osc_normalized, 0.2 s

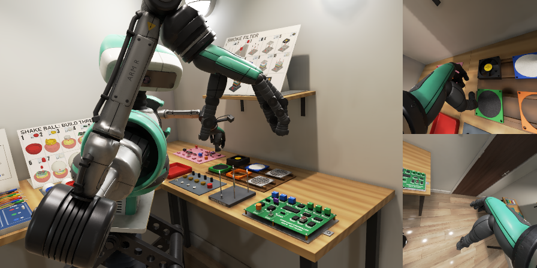R 299 -434 383, 0 -1 -100, 100 0 0, 96, tips 15 -12 123, 21 106 124, 4 106 125, -13 107 122, -28 104 102. L 358 465 96, 2 1 -100, -41 -91 -1, 19, tips 17 -23 106, 17 -71 107, 6 -44 74, -10 -41 66, -21 -39 59. Base. Camera 216 -901 486, 4 98 -21, 99 -6 -9

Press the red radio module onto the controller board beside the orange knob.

[0.000, 0.000, 0.000, 0.000, 0.000, 0.000, -1.00, 0.000, 0.000, 0.000, 0.000, 0.000, 0.000, 0.000, 0.000, 0.000, 0.000, 0.000, 0.000, 0.000, 0.000, 0.000, -0.167, 0.307, 0.005, -0.008, -0.003, 0.044, 0.59, 0.000, 0.000, 0.000, 0.000, 0.000, 0.000, 0.000, 0.000, 0.000, 0.000, 0.000, 0.000, 0.000, 0.000, 0.000, 0.000, 0.000, 0.000]
